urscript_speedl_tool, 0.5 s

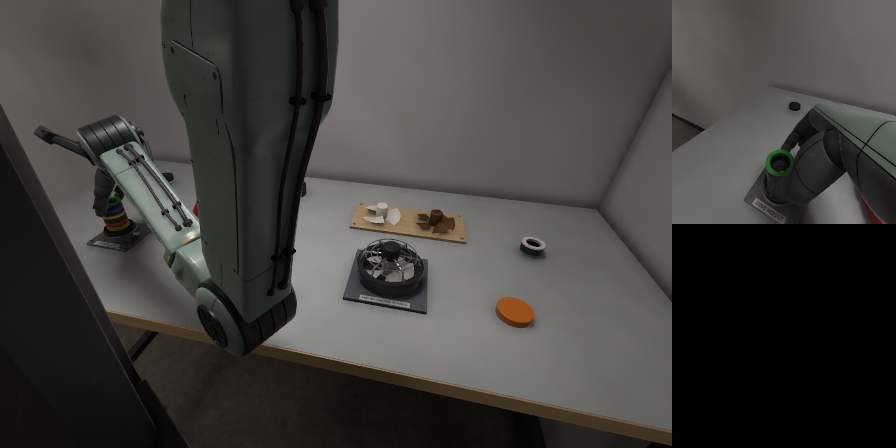R -483 361 643, -55 83 4, 6 -2 100, 26, tips 19 24 149, 20 84 150, 8 54 76, -13 52 67. Base. Camera 1312, 1 54 84, 100 -1 0

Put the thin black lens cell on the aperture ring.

speedl(in_tool([0.010, 0.001, -0.022, -0.03, 0.00, 0.04]), a=5)
rq_move(168)
set_thumb([0.000, -0.020, 0.000])
set_index([-0.001, 0.024, 0.000])
set_middle([0.000, -0.001, 0.013])
set_ring([0.000, -0.003, 0.011])
set_base([0.000, 0.000, 0.000])
